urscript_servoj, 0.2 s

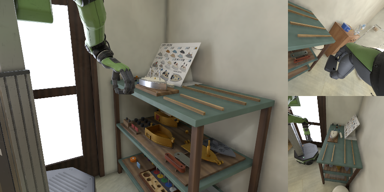R joints -61 61 134 -97 141, 127 -445 876, -3 -13 -99, -4 -99 14, 50, tips 14 15 124, 21 84 125, 4 75 124, -12 76 122. Torso joints 775. Base. Camera -476 -890 1050, 84 48 -26, 50 -87 -1
servoj([-1.0677, 1.0672, 2.3342, -1.6951, 2.4600])
rq_move(122)
set_thumb([0.014, 0.015, 0.124])
set_index([0.021, 0.084, 0.125])
set_middle([0.004, 0.075, 0.124])
set_ring([-0.012, 0.076, 0.122])
set_torso([0.775])
set_base([0.000, 0.000, 0.0000])

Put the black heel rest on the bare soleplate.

servoj([-1.0845, 1.0917, 2.3554, -1.7122, 2.4867])
rq_move(162)
set_thumb([0.016, 0.030, 0.122])
set_index([0.020, 0.070, 0.125])
set_torso([0.747])
set_base([0.000, 0.000, -0.0003])
